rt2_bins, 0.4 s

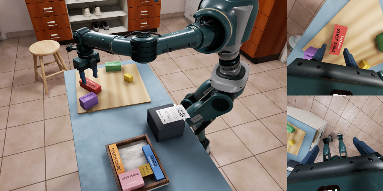R 404 -102 1165, 0 0 -100, 0 -100 0, 110. L 486 469 940, 1 0 -100, -19 -98 0, 56. Base. Camera -123 1100 1560, 35 -67 -65, -88 -47 1

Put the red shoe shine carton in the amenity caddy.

0 128 128 128 128 128 128 0 134 124 119 129 129 130 125 128 128 128
